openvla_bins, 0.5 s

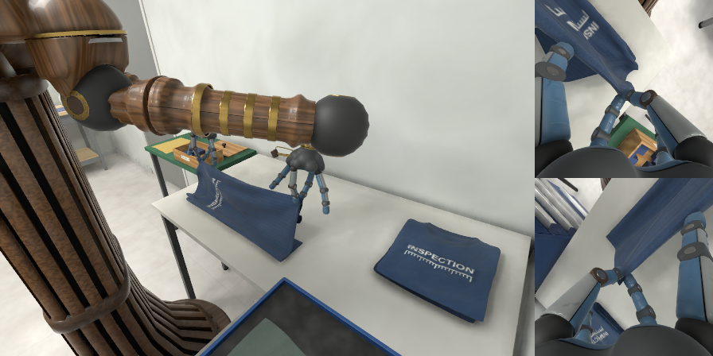R 108 71 932, -16 96 23, 69 -5 72, 0, tips 0 -9 180, 128 0 171, 1 10 180, -116 0 177. L -334 -102 1338, -17 96 23, -69 5 -73, 0, tips 0 9 181, 115 0 177, 3 -7 177, -116 0 177. Base. Camera 694, -8 -88 -47

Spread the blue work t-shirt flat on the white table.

139 136 142 130 128 127 0 128 128 128 128 128 128 128 128 128 128 128 128 138 135 142 129 129 126 0 128 128 128 128 128 128 128 128 128 128 128 128 128 128 128
